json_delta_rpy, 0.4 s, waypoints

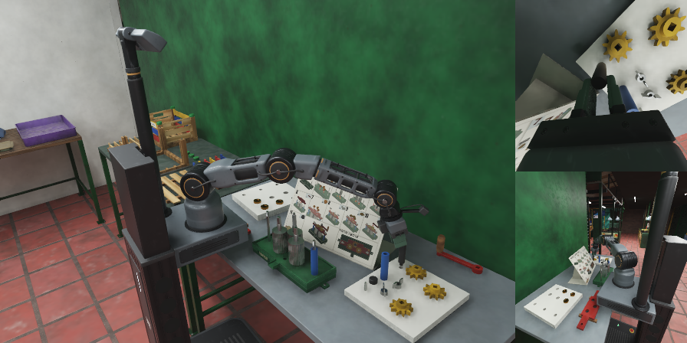R 541 -488 135, 25 -14 -96, -46 -89 0, 21. Base. Camera -403 -1252 918, 45 80 -40, 85 -51 -7

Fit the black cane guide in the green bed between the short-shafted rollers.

{"arm": {"position": {"x": -40.8, "y": 33.4, "z": 51.0}, "rotation": {"roll": 0.1, "pitch": 0.0, "yaw": 3.9}, "grip": 0.10}}
